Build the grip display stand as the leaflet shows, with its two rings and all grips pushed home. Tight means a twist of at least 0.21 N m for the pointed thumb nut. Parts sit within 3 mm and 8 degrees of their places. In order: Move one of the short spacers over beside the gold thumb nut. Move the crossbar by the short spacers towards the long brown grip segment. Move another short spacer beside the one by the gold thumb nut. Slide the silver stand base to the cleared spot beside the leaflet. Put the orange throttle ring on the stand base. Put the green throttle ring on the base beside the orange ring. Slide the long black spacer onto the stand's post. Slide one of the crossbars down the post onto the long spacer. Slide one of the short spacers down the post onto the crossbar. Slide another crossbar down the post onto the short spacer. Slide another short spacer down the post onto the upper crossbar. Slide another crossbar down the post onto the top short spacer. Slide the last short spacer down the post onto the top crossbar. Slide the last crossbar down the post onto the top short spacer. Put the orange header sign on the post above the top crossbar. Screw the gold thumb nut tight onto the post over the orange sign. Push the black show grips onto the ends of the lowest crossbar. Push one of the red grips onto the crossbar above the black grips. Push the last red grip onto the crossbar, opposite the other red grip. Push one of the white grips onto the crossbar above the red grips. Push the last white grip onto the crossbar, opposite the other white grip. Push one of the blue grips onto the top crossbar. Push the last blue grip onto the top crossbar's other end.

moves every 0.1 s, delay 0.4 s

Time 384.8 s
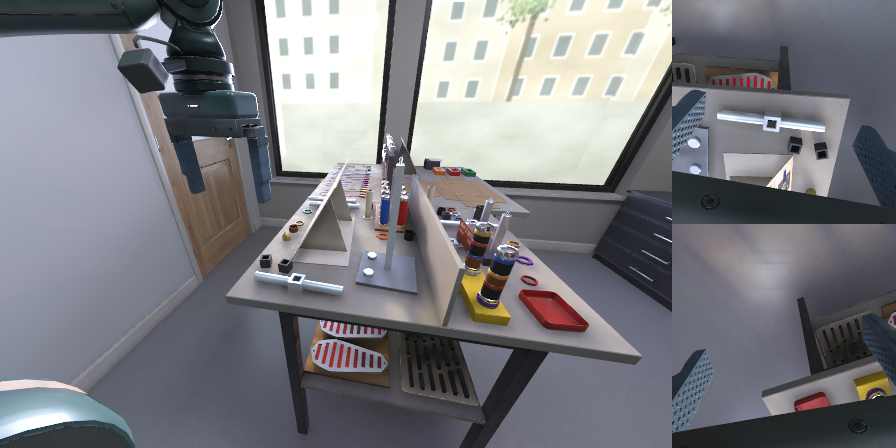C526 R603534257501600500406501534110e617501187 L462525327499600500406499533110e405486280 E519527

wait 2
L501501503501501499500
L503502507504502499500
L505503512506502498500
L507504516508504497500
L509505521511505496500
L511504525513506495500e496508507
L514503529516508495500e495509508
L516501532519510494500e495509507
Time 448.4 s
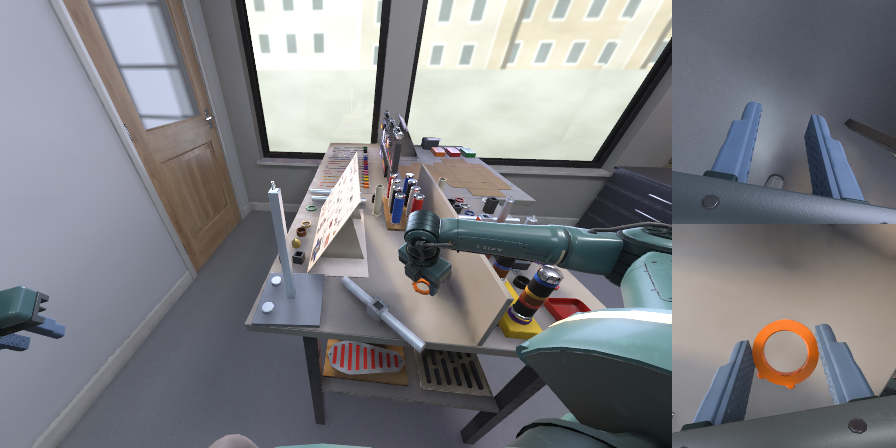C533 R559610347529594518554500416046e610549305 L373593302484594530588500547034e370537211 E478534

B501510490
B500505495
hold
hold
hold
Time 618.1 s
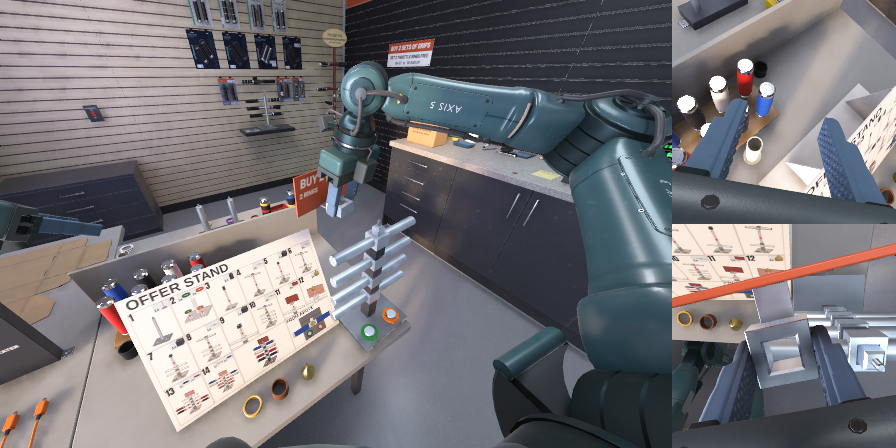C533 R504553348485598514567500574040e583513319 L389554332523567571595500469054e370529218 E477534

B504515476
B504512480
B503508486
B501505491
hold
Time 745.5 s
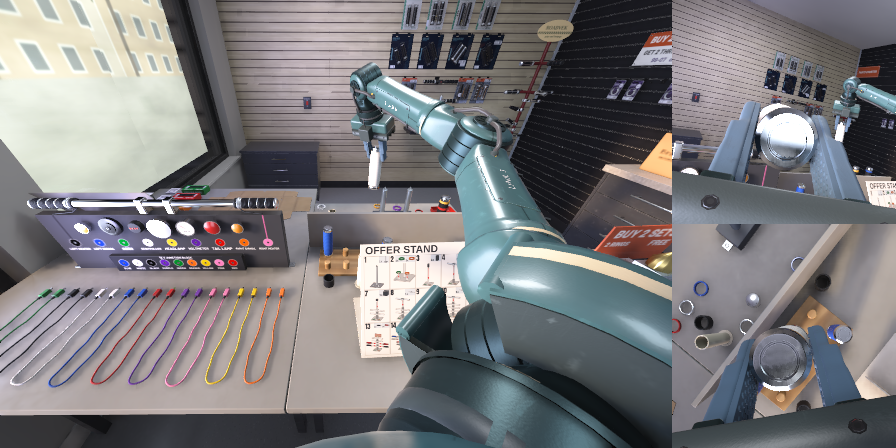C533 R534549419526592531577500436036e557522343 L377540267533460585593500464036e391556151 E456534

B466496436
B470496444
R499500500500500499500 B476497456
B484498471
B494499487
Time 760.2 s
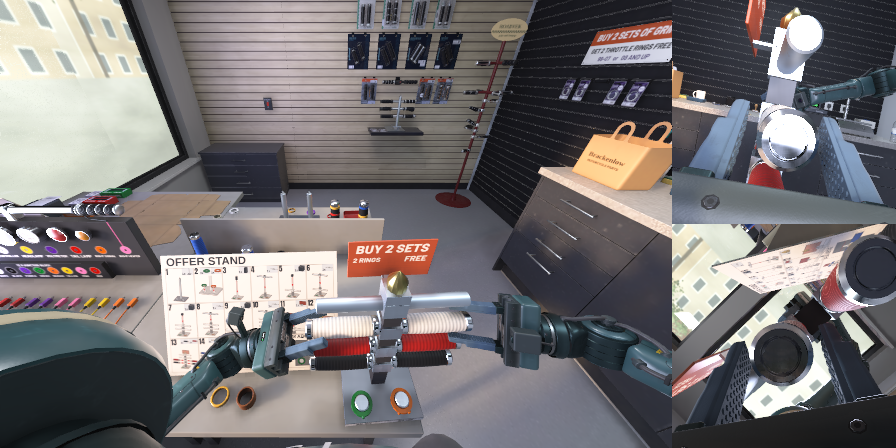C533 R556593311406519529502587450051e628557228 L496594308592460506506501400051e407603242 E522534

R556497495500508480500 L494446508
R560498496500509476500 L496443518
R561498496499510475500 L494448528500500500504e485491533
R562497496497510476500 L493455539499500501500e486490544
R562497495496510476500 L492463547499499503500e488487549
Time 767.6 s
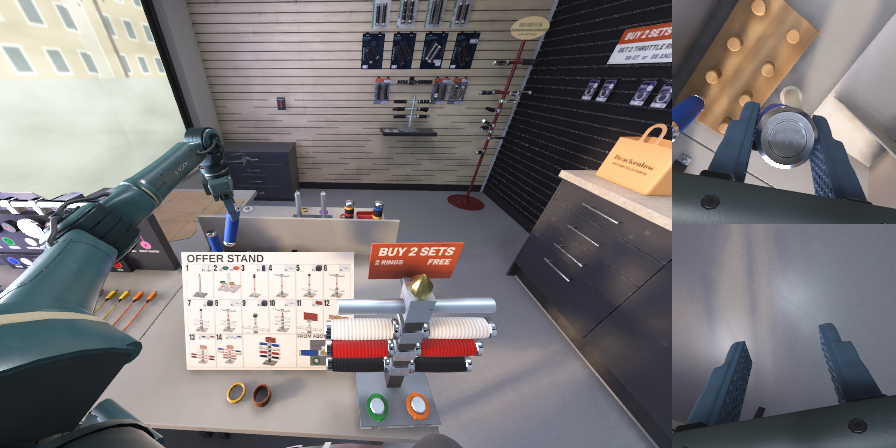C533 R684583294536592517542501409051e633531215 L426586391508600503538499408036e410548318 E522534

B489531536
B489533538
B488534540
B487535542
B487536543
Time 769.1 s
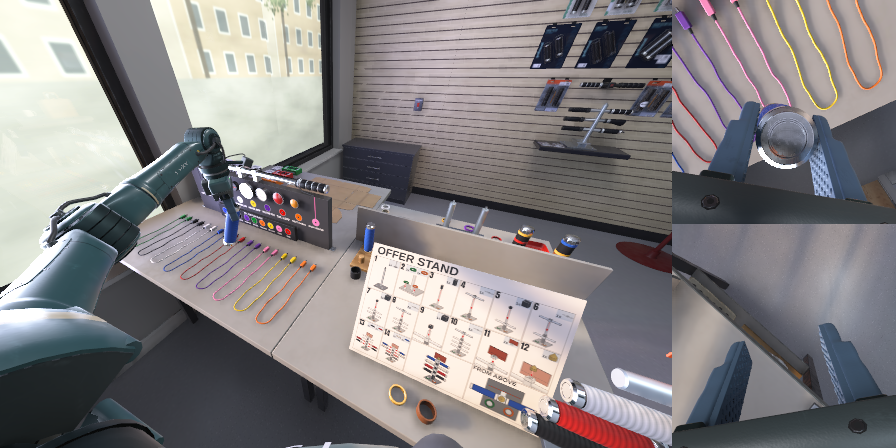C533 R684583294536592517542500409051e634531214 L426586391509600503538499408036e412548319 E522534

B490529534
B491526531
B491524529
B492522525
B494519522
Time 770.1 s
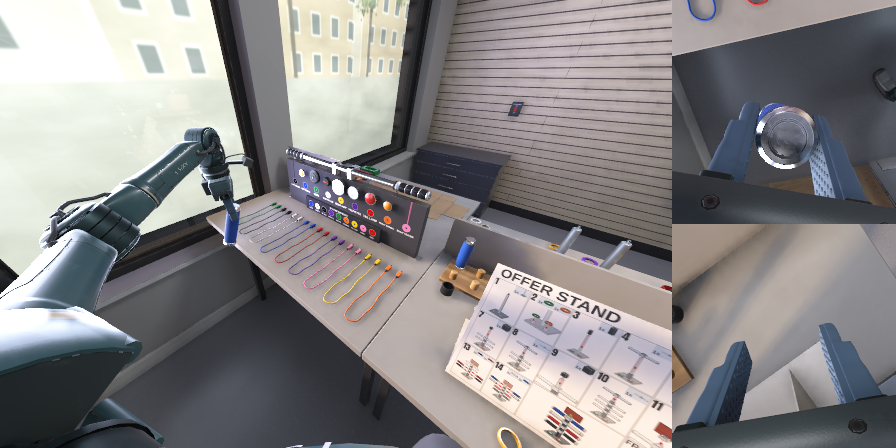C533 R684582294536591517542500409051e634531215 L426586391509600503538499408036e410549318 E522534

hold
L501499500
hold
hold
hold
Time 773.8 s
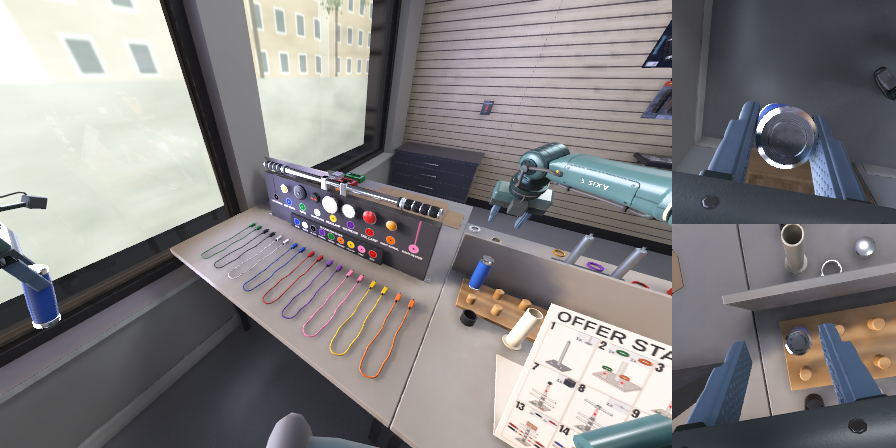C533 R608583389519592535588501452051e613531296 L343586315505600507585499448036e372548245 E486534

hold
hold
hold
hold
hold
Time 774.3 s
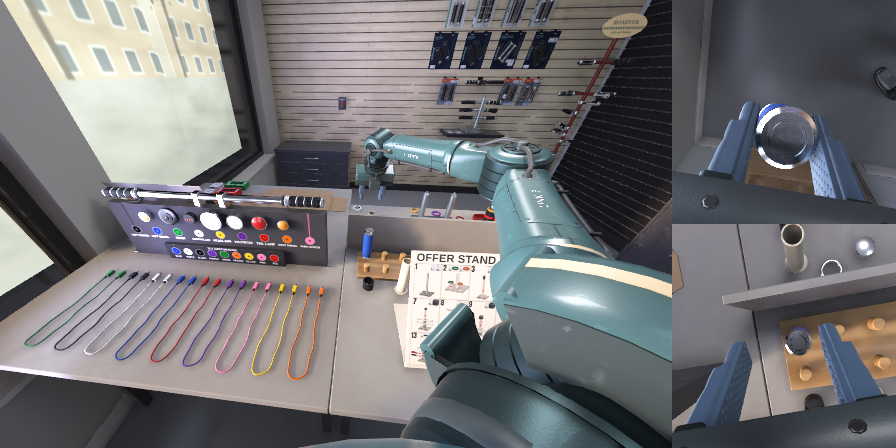C533 R531583419503592540600501493051e573531336 L320586241502600509599499488036e376548190 E461534

R500508499500503500504
R501518498500507500500
R501531498500512500500
R501539497500515500500
R501542497500516500500
R501540497500516499500
R501530497500512499500
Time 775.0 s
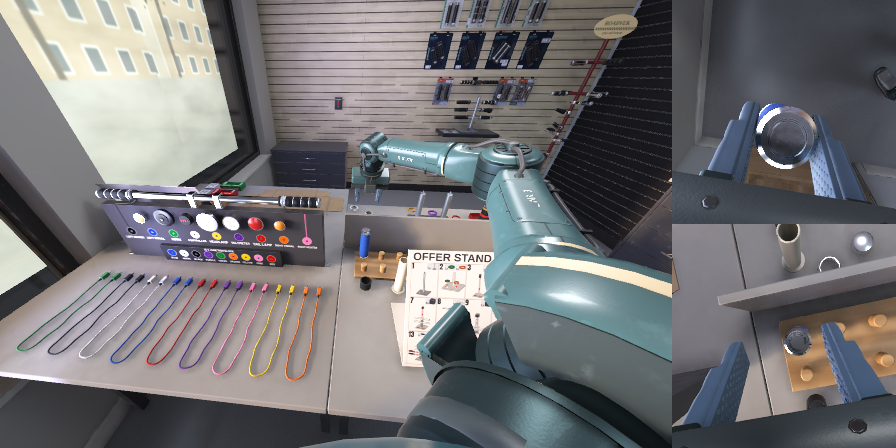C533 R529586419504592540599500488055e572532337 L320586240502600509599499489036e376548189 E461534

R500519498501507500500
R500509499501504500500
R500503499500501500500
hold
hold
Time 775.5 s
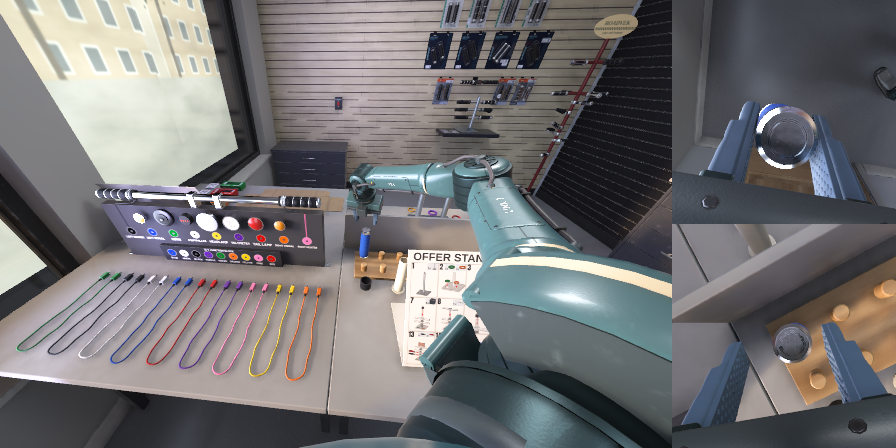C533 R529607417516591537592499462055e565538340 L320586240502600509599499489036e376548189 E461534

hold
hold
hold
R501499501
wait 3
R502511501
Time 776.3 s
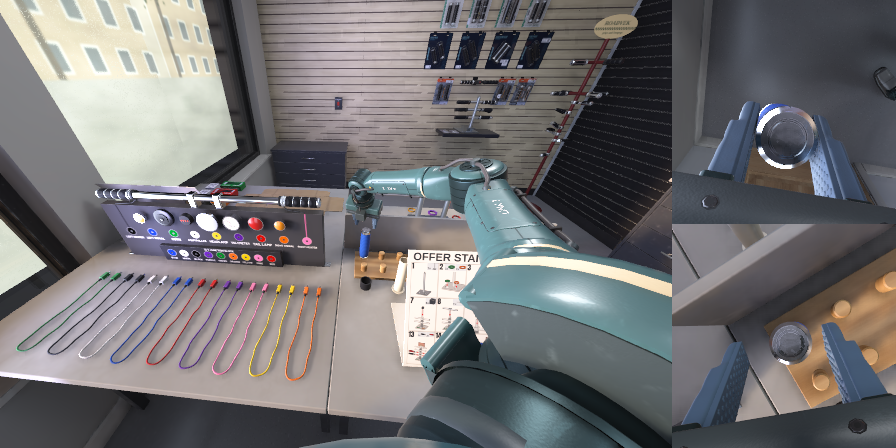C533 R529609417517591537591500459055e565539340 L320586240502600509599499489036e376548189 E461534

R503521501
R502527501
R501526500
R500522499
R500516499
R501508500
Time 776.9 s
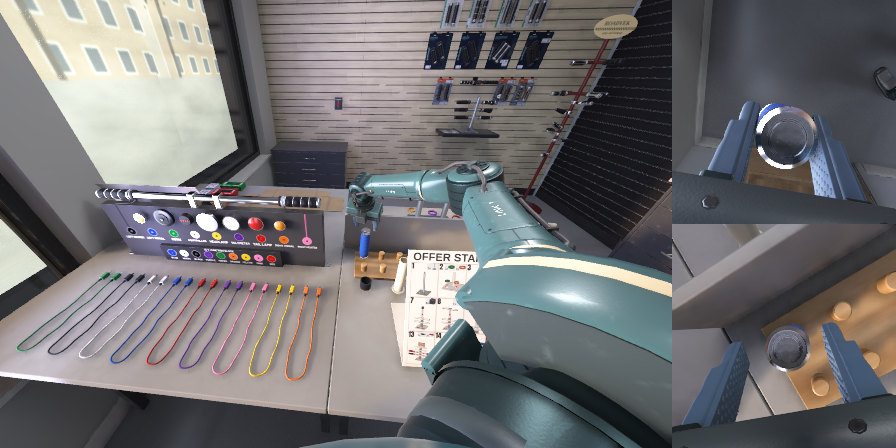C533 R530613418517591537591500459055e564540340 L320586240502600509599499489036e376548189 E461534

hold
R500500500
R500500500500500500460
R500500500500500500460
R500500500500500500460e498497501
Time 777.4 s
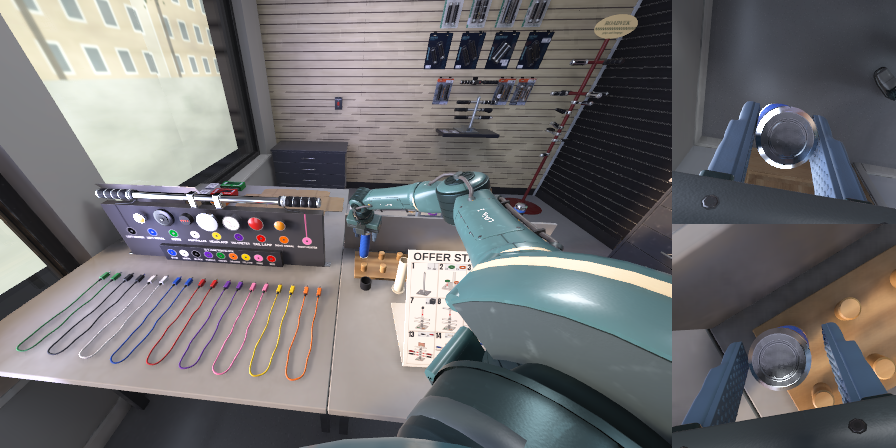C533 R530624418517591537591500459055e561545341 L320586240502600509599499489036e376548189 E461534

R500500500500500500460
R500500500500500500464
hold
hold
hold
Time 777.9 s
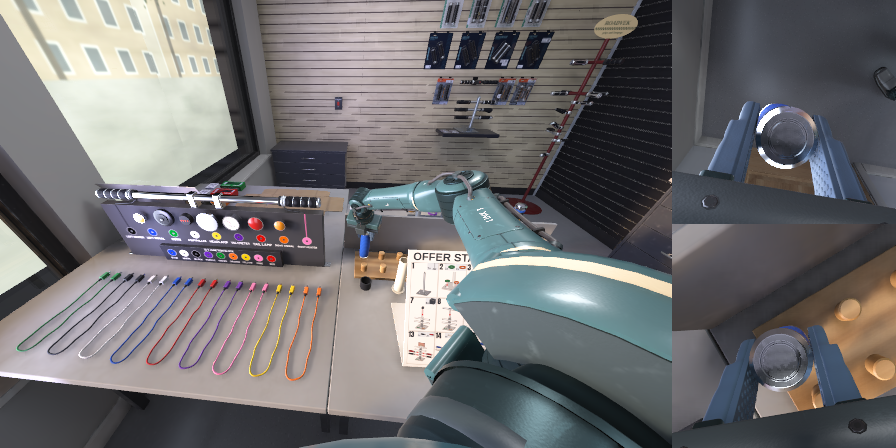C533 R530624418517591537591500459036e561544341 L320586240502600509599499489036e376548189 E461534

R500488500
R500475500
R500465500
R500459501
R499449501
R499442501
R500438501
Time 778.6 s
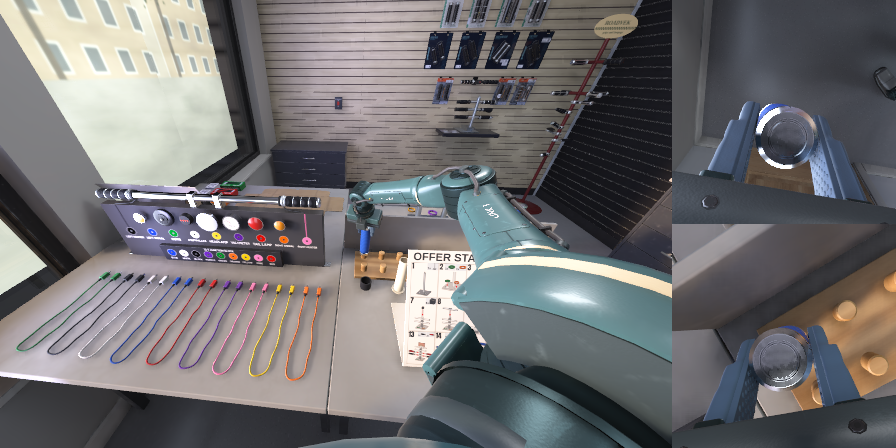C533 R531617418517591537591500459036e562542340 L320586240502600509599499489036e376548189 E461534

R500437501e501477498
R500438501
R499438501
R500440501
R500443502
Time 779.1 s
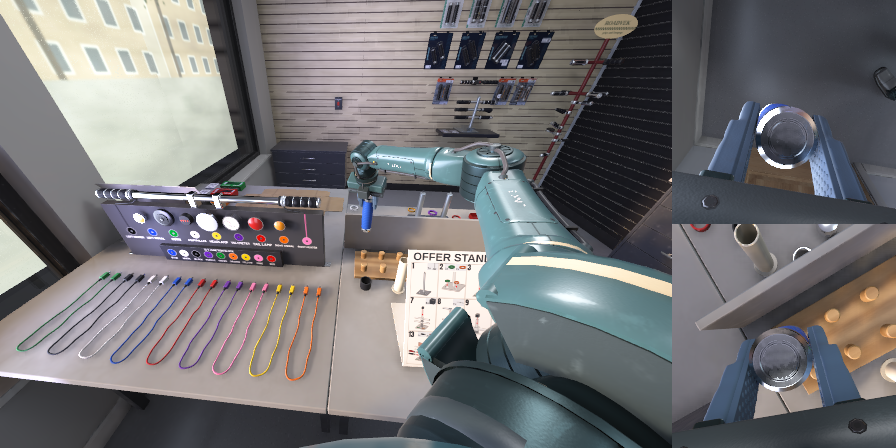C533 R531587418517591537591500459036e567533339 L320586240502600509599499489036e376548189 E461534

R500456501
R499471500
R500486500
hold
hold
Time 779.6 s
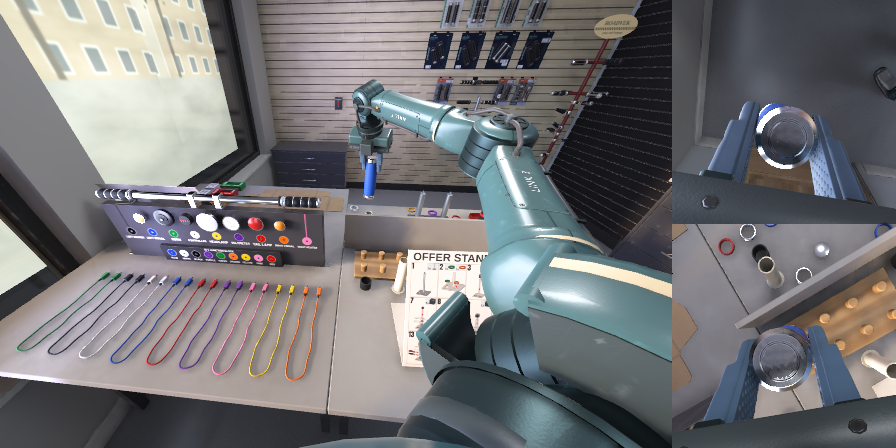C533 R531555418516592537591500459036e564521338 L320586240502600509599499489036e376549189 E461534

hold
hold
R500500500
R500501500
hold
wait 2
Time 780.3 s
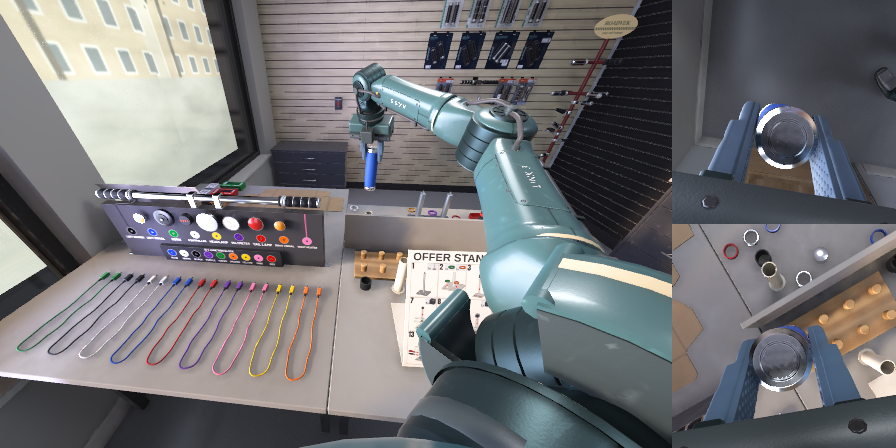C533 R531549418517591537591500459036e562518338 L320586240502600509599499489036e376549189 E461534

B497499496
B489495484
B477490468
B466485453
B458482442
B453480435
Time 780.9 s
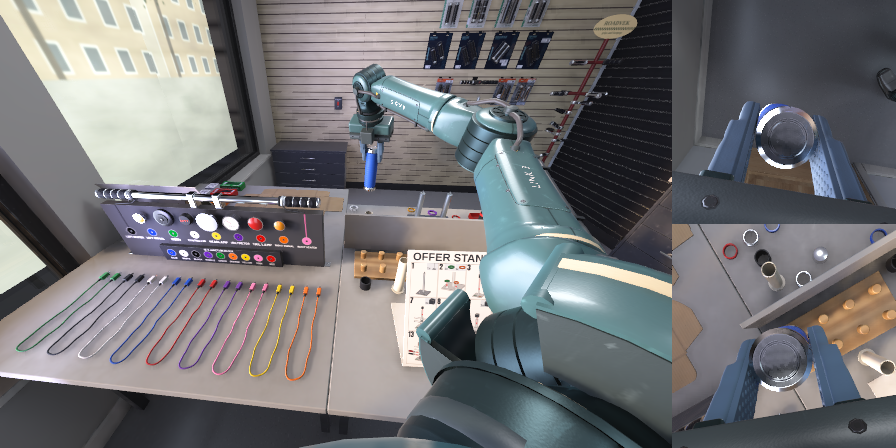C533 R531550418517591537591500459036e563518338 L320587239502600509599499489036e376548189 E461534

B452480433
B454481435
B460483443
B468487455
B479491469
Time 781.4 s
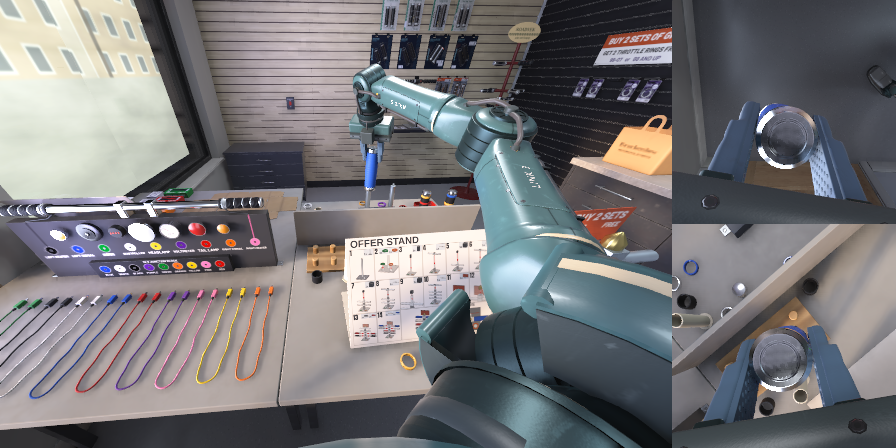C533 R531550418517591537591500459036e562518337 L320586240502600509599499489036e376548189 E461534

B491496485
hold
hold
hold
hold
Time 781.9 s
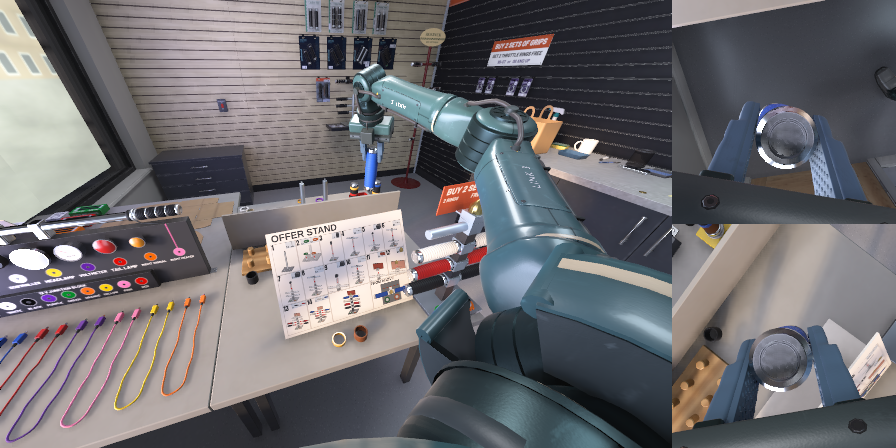C533 R530550418516591537591501459036e562519338 L319586240501600509599500489036e375549189 E461534

hold
hold
hold
hold
hold
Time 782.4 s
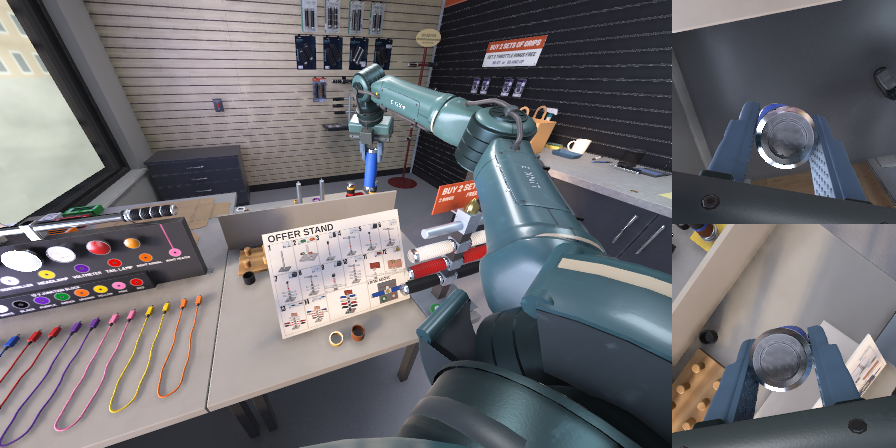C533 R530550418517591537591500459036e562518338 L319586239502600509599499489036e376549189 E461534

B500499499
B499496498
B498492496
B498489493
B497485491
B497482489
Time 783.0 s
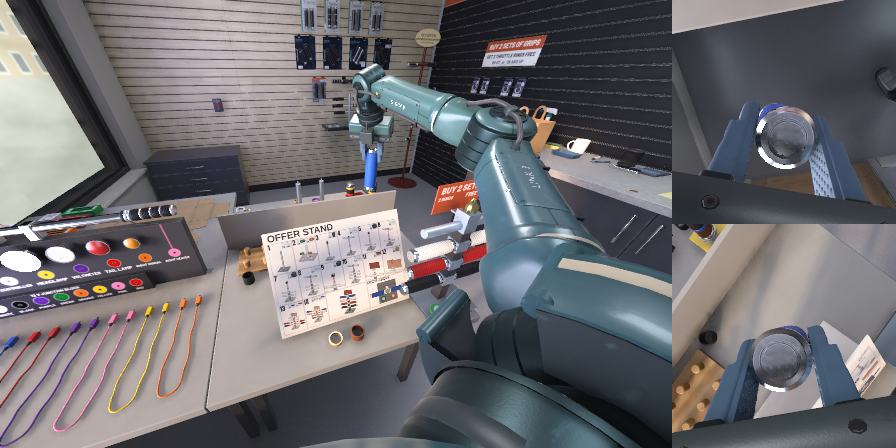C533 R530550418517591537591500459036e562518338 L320586240502600509599499489036e376549189 E461534

B496479488
B495477486
B494474485
B494471483
B494469482
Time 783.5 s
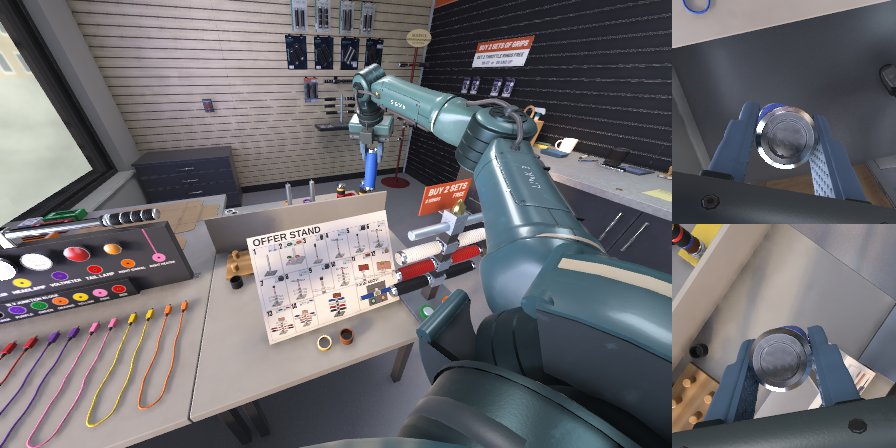C533 R531550418517591537591500459036e562518338 L320587240502600509599499489036e376549189 E461534

B493467481
B493466480
B492464478
B492463478
B492462478
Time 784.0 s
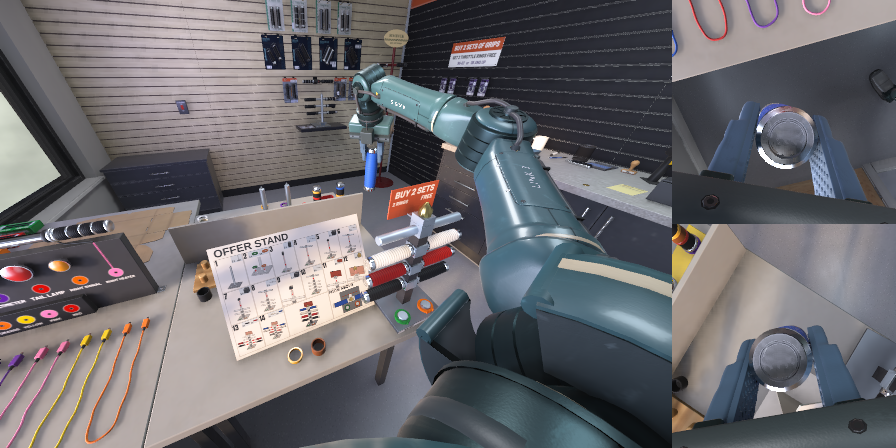C533 R530550418517591537591500459036e562518338 L320586240502600509599499489036e376549189 E461534

B492462477
B492462477
B492462477
B492462478
B492463478
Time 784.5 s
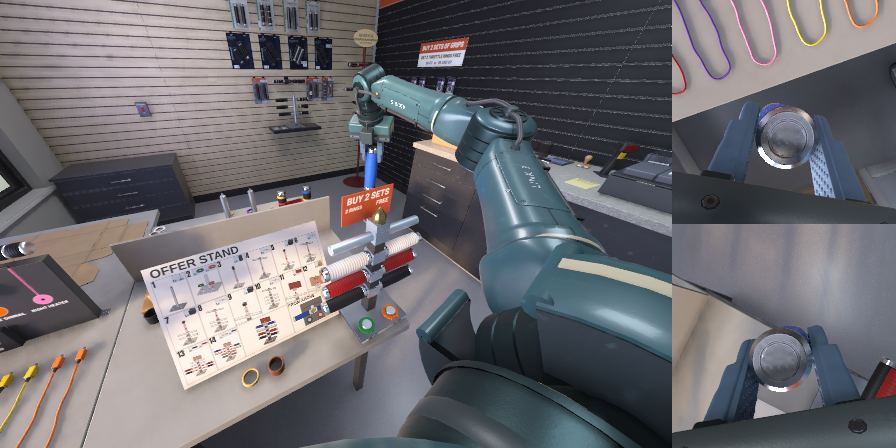C533 R530550418517591537591500459036e562518338 L320586240502600509599499489036e376548189 E461534

B492465479
B492466480
B493467481
B494469482
B494472483
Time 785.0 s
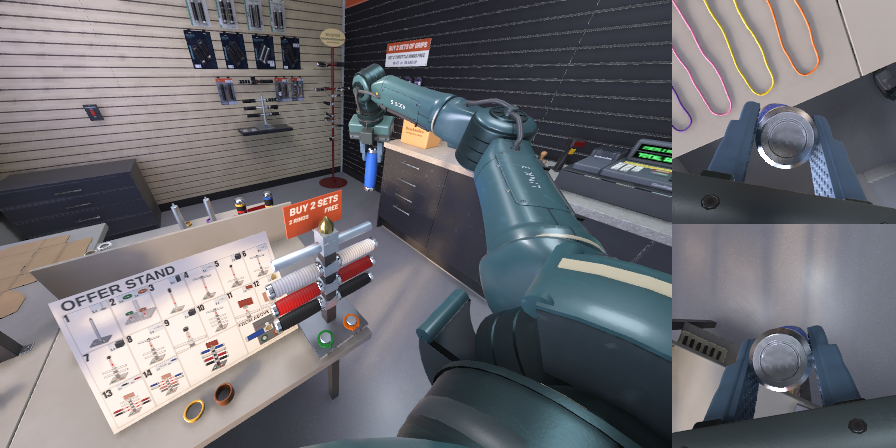C533 R530550418517591537591500459036e562518338 L319586239502600509599499489036e376548189 E461534

B494474484
B495476486
B496479488
B497483490
B497486491
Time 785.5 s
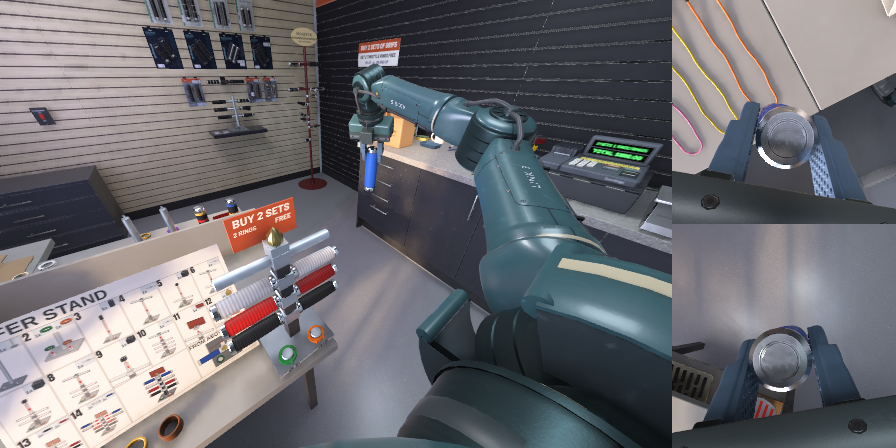C533 R530550418516591537591500459036e562518337 L319586239502600509599499489036e376548189 E461534

B498489493
B499492496
B499496498
hold
hold
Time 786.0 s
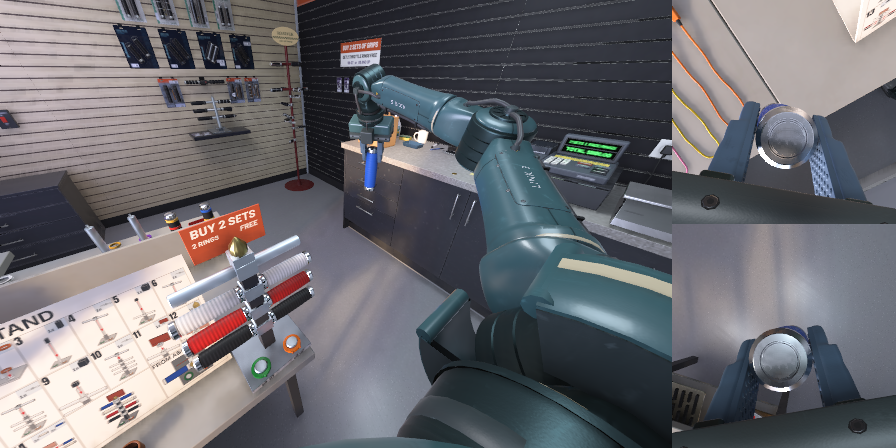C533 R530550418517591537591500459036e562518338 L320586239502600509599499489036e376548189 E461534

hold
hold
hold
hold
E501500
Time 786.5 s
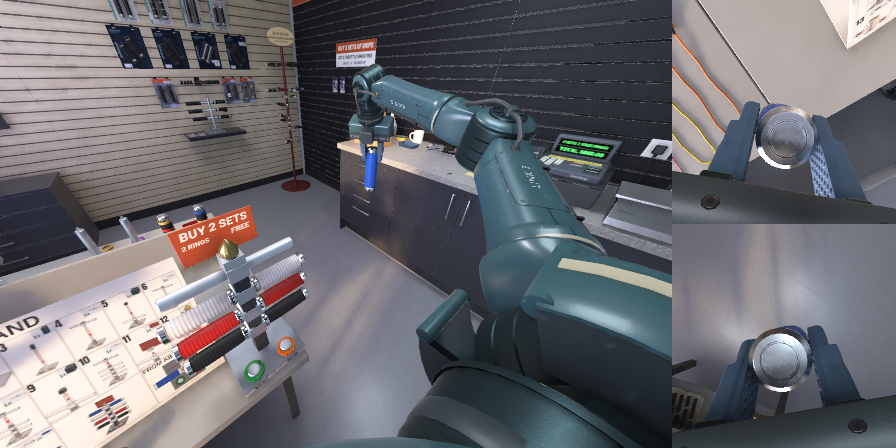C533 R530550418517591537591500459036e562518338 L320586240502600509599499489036e376549189 E461534

E512498
E529494
E539491
E533493
hold
hold
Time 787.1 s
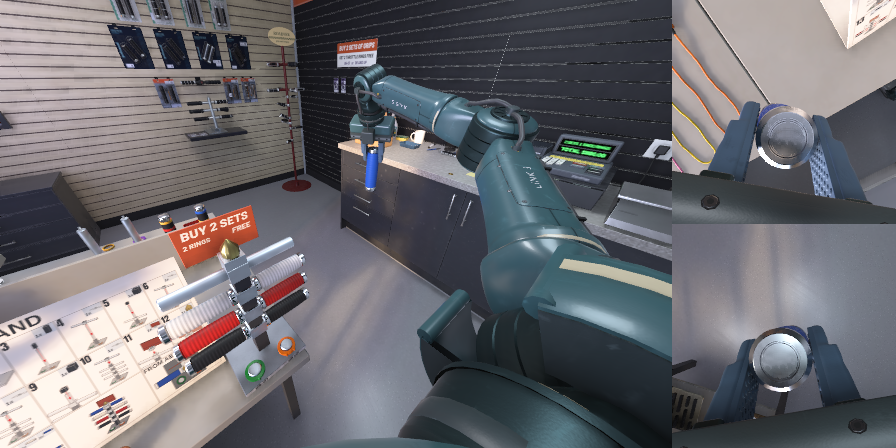C533 R533550418517591537591500458036e563518337 L320586242502600509599499488036e375549190 E462534

hold
hold
hold
hold
R492504492496499507500 L512500503504500496500
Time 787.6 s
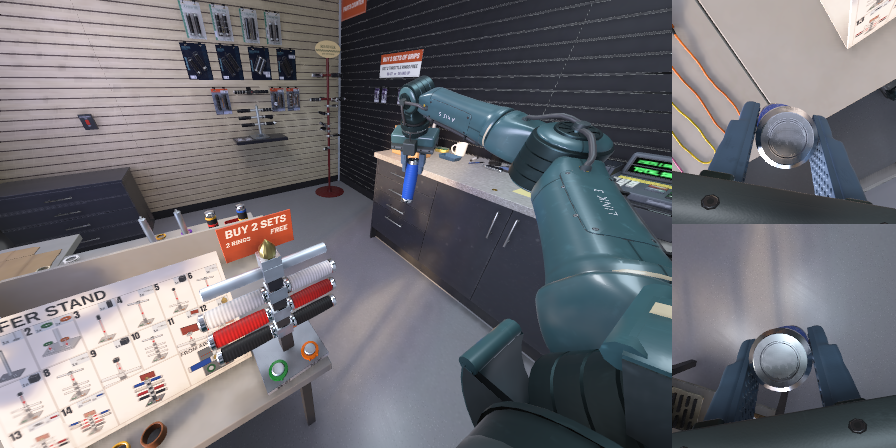C531 R560551411522591534584500445036e579519326 L324587267503600509596499474036e372549209 E470532

R483510484492499516500 L525501508509500490500
R476515476488499523500 L540501512515500485500
R470517471485498527500 L552500515519500480500
R467517468484498530500 L558499516520501477500
R467516468483498530500 L559498517521501477500
R467516468483498530500 L560497518522500477500
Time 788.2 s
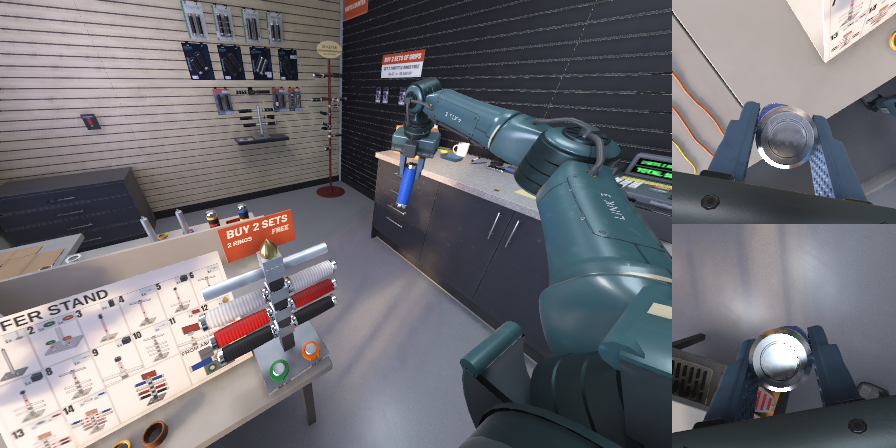C531 R556554406507596527583509446036e581521326 L331588270513598518596492473036e372551206 E470532

R467514468483498530500 L559496517522500476500
R468513468482497530500 L558495516522500476500
R469512469482497530500 L558495516522500476500
R470511469482498529500 L557495516522500476500
R471510470482498528500 L556495516522500476500
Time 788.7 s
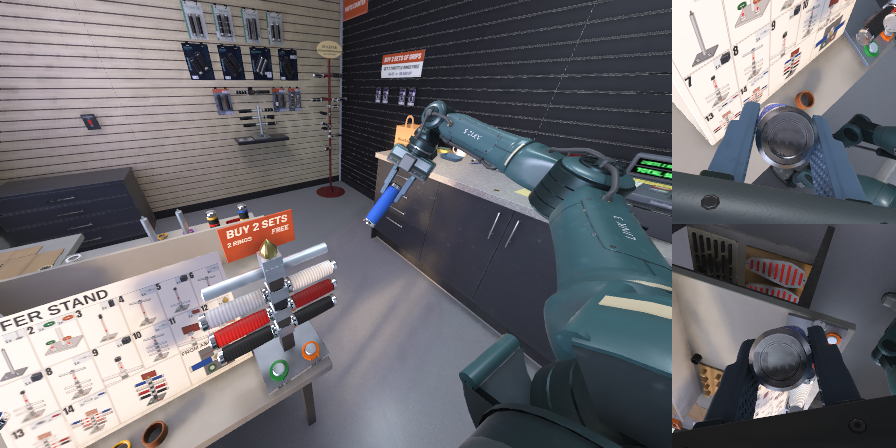C531 R538563389453588497573536442036e589530323 L363587280548571552587466465036e374559189 E470532

R478508477485499522500e504512498 L554495514522500477500
R485506484489499516500 L554494513522500477500
R492502491494499509500 L551494512522500477500
L547495511520500479500
R500500500 L535496508515500484500
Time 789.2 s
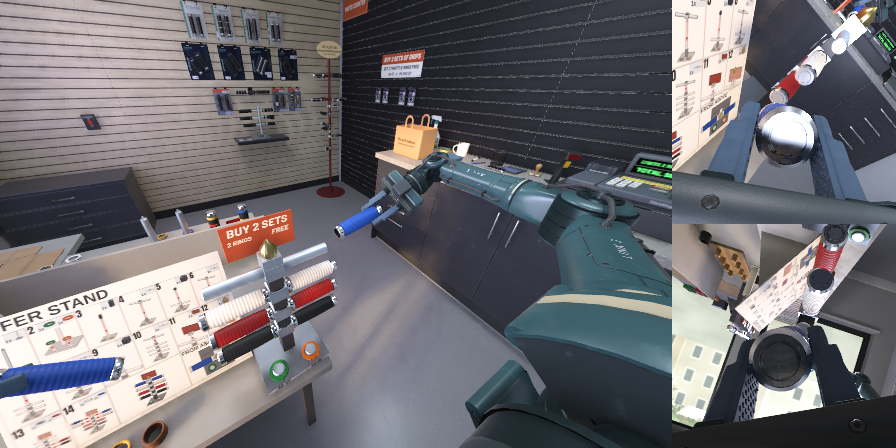C531 R521569373417547470553550431036e595541320 L394585288569518570568449447036e380569179 E470532

L523497504510500490500
L512498502505500495500
hold
hold
hold
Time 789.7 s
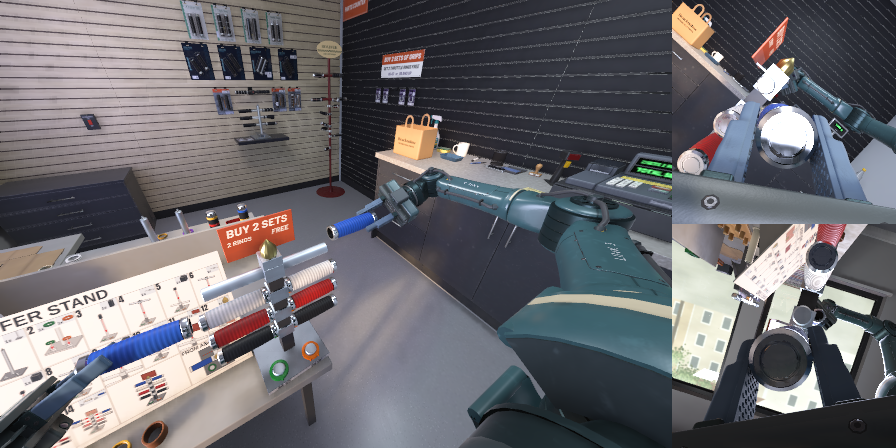C531 R518570370413535467548550428036e595543319 L418583294566468568549449429036e397595183 E470532

hold
hold
R499499499
hold
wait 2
R501510499 L495496507
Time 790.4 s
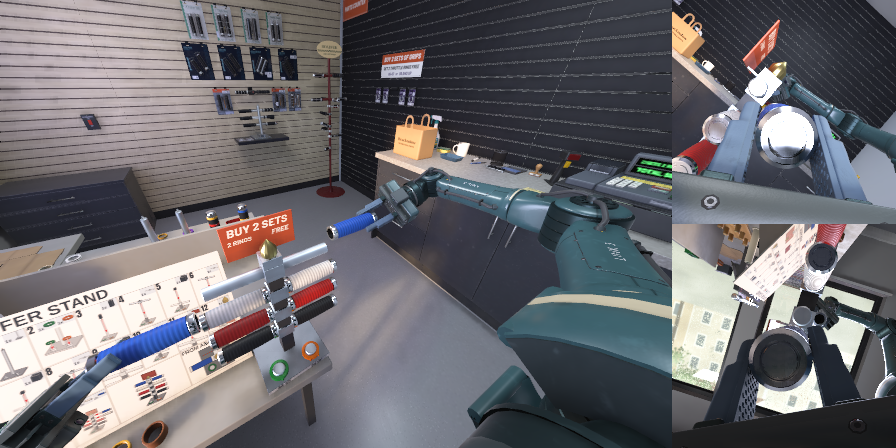C531 R518570370413535466548550428036e595543319 L420582294565465568548450428036e400598184 E470532

R501519498500501501500 L490493515
R499520498499501501500 L489492519
R497516496 L491492519501500499500
R494509495 L497494514
R492502494 L504497509
R492499494 L508499507
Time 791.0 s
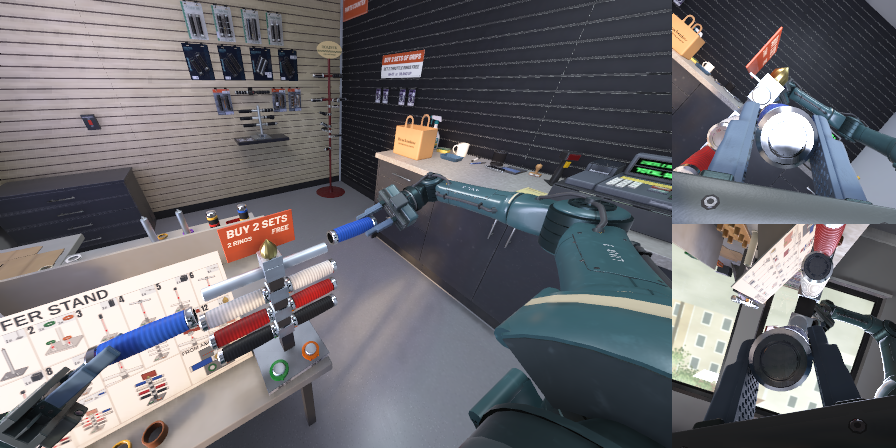C531 R518574369412535467547550428036e596545319 L418581298565465568548450428036e399598188 E470532

R492499494 L509500506
L509500505
L508499505
L505499503500500500500
hold
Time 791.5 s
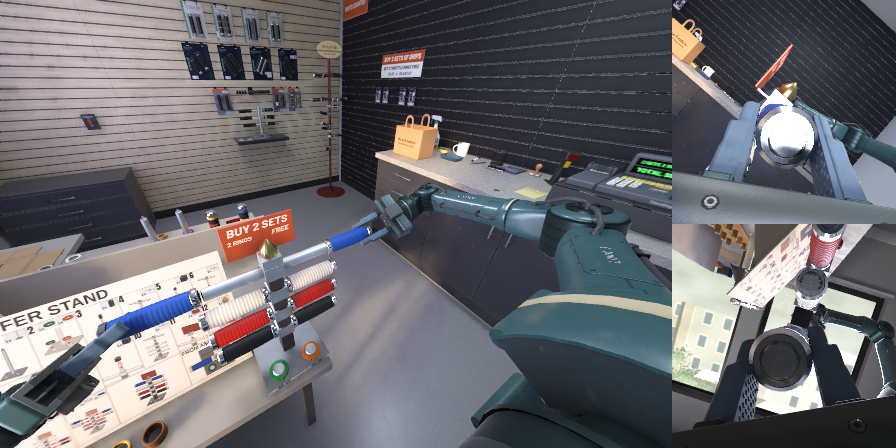C531 R515579367412535467547550427036e596546319 L418579305565464567548450428036e398599195 E470532

hold
R492500494 L508500505
R482500488 L518500512
R474500483 L526500517
R470500480 L530500520
